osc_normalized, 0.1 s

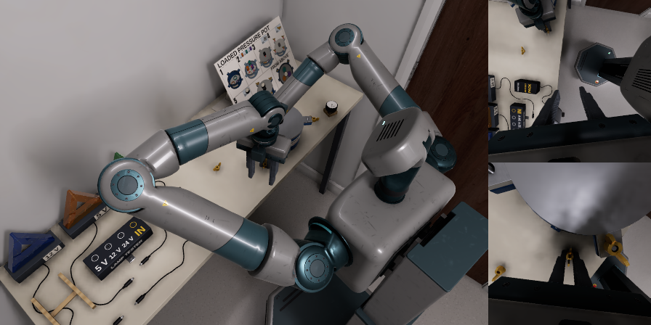R 533 -60 16, 0 0 -100, -83 -55 0, 17. L 338 137 328, 0 0 -100, -89 -46 0, 50. Base. Camera -99 546 1189, 47 -37 -80, -63 -78 -1

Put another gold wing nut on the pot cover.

[0.004, -0.003, 0.044, 0.000, 0.000, 0.000, 0.99, 0.000, 0.000, 0.000, 0.000, 0.000, 0.000, 0.22, 0.000, 0.000, 0.000]
